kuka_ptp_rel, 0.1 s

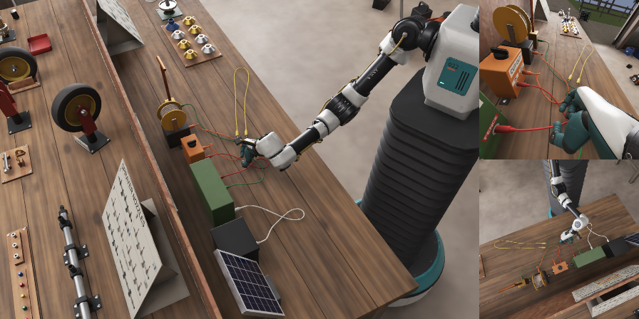R joints 23 20 63 -20 -91 134, 456 -528 66, 35 -21 -91, -68 -73 -9, 10, tips 17 29 106, 18 65 107, 6 44 74, -10 40 66, -21 39 60. Torso joints 453. Base. Camera 1188 165 1313, -45 -44 -78, -65 76 -5

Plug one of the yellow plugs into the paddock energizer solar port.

PTP_REL {A1 0.02, A2 -0.04, A3 0.00, A4 -0.06, A5 -0.03, A6 0.00}
GRIP(10.7)
SET_base({forward -9.1, left -9.0, turn_left -1.19})
